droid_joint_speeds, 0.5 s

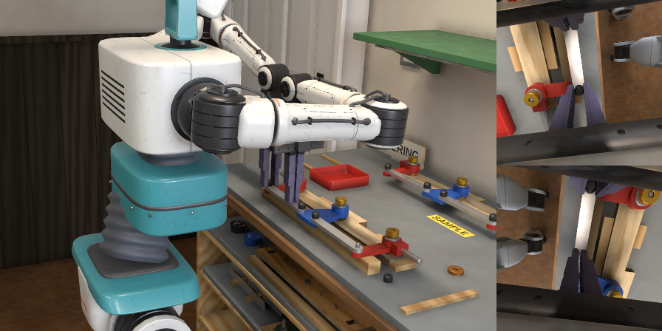R joints 86 10 -89 104 86 -91 4, 354 27 74, 1 0 -100, 100 1 1, 4. L joints 113 37 -119 124 98 -69 -9, 354 142 76, 0 0 -100, -100 -1 0, 17. Torso joints 375. Base. Camera -373 -1205 623, 42 85 -32, 90 -43 3

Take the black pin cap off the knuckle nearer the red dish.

[-0.02, 0.00, -0.01, -0.01, -0.02, 0.01, 0.00, 0.95, 0.04, 0.02, 0.04, 0.00, 0.06, -0.04, -0.02, 1.00, -0.001, 0.000, 0.000, 0.000]
